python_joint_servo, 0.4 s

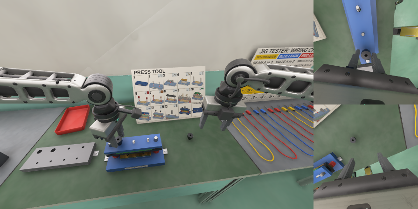R joints 98 64 -94 121 -86 90 -108, 370 -247 158, 0 0 -100, -24 -97 0, 68. L joints 105 36 -107 118 97 -78 148, 366 109 135, 0 0 -100, -93 36 0, 34. Torso joints 342. Base. Camera 125 -9 477, 78 -8 -62, -10 -99 0
right.servo_j([1.704, 1.109, -1.649, 2.119, -1.500, 1.573, -1.890])
right.gripper.move(0.068)
left.servo_j([1.826, 0.626, -1.865, 2.059, 1.688, -1.354, 2.587])
left.gripper.move(0.034)
torso.move(0.342)
base.move(0.000, 0.000, 0.000)

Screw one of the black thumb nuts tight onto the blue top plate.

left.servo_j([1.826, 0.626, -1.865, 2.059, 1.688, -1.354, 2.586])
left.gripper.move(0.020)
